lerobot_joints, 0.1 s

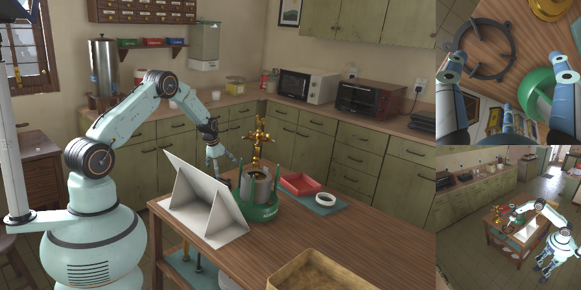R joints 50 50 83 -9 27 98, 388 -532 126, 9 -31 -95, -78 -62 13, 142, tips 0 -82 146, 71 41 147, -71 41 147. Torso joints 313. Base. Camera -1024 -188 846, 90 -21 -38, -20 -98 5
{"j1.pos": 50.3, "j2.pos": 50.0, "j3.pos": 83.0, "j4.pos": -8.8, "j5.pos": 26.8, "j6.pos": 98.1, "grip.pos": 100, "thumb_x.pos": 0.0, "thumb_y.pos": -81.9, "thumb_z.pos": 146.5, "index_x.pos": 71.0, "index_y.pos": 41.0, "index_z.pos": 146.7, "middle_x.pos": -71.3, "middle_y.pos": 41.0, "middle_z.pos": 146.8, "t1.pos": 313.3, "forward.pos": 0.0, "left.pos": 0.0, "turn_left.pos": 0.0}

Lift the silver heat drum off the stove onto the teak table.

{"j1.pos": 53.7, "j2.pos": 45.3, "j3.pos": 90.8, "j4.pos": -11.0, "j5.pos": 17.1, "j6.pos": 103.3, "grip.pos": 100, "thumb_x.pos": 0.0, "thumb_y.pos": -82.5, "thumb_z.pos": 146.5, "index_x.pos": 70.6, "index_y.pos": 40.5, "index_z.pos": 146.9, "middle_x.pos": -71.1, "middle_y.pos": 41.1, "middle_z.pos": 146.9, "t1.pos": 313.2, "forward.pos": -0.1, "left.pos": 0.0, "turn_left.pos": 0.0}
